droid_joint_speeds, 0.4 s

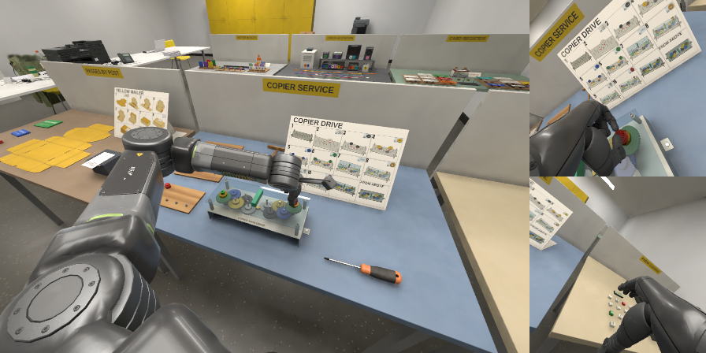R joints -31 64 47 131 58 -53 23, 404 -413 222, 42 2 -91, 91 4 42, 96, tips 15 -12 123, 21 106 124, 4 106 125, -13 107 122, -28 104 102. L joints 90 56 -97 118 47 -79 90, 482 249 117, 1 0 -100, -93 -36 0, 0, tips 17 -37 103, 18 -59 107, 6 -44 72, -10 -40 64, -21 -39 58. Torso joints 287. Base. Head 37 38. Camera 79 50 588, 60 47 -64, 60 -80 -3

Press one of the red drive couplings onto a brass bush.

[0.00, 0.00, 0.00, 0.00, 0.00, 0.00, 0.00, 0.00, 0.000, 0.000, 0.000, 0.000, 0.000, 0.000, 0.000, 0.000, 0.000, 0.000, 0.000, 0.000, 0.000, 0.000, 0.000, -0.01, 0.00, 0.00, 0.01, -0.01, 0.00, 0.01, 1.00, 0.000, -0.003, -0.001, 0.002, 0.003, -0.002, 0.000, 0.000, -0.007, 0.000, 0.000, -0.007, 0.000, -0.003, -0.004, 0.000, 0.000, 0.000, 0.000, 0.00, 0.00]
